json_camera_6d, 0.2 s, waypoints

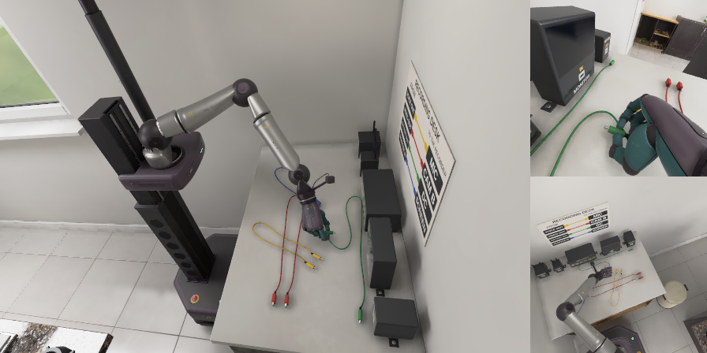R 225 205 1029, 56 66 50, -20 70 -69, 0, tips 18 35 107, 19 56 109, 7 45 62, -10 43 56, -22 42 51. Base. Camera 911, -18 -71 -68
{"arm": {"position": [0.225, 0.205, 1.029], "rotation": [0.802, -0.289, -0.523, -0.198, 0.697, -0.689], "gripper": 0.000, "thumb": [0.018, 0.035, 0.107], "index": [0.019, 0.056, 0.109], "middle": [0.007, 0.045, 0.062], "ring": [-0.010, 0.043, 0.056], "little": [-0.022, 0.042, 0.051]}, "base": [0.000, 0.000, 0.000]}

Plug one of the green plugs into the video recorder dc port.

{"arm": {"position": [0.237, 0.151, 1.016], "rotation": [0.821, -0.272, -0.501, -0.190, 0.699, -0.690], "gripper": 0.000, "thumb": [0.019, 0.045, 0.102], "index": [0.021, 0.047, 0.103], "middle": [0.007, 0.046, 0.062], "ring": [-0.010, 0.043, 0.056], "little": [-0.022, 0.042, 0.050]}, "base": [0.000, 0.000, 0.000]}
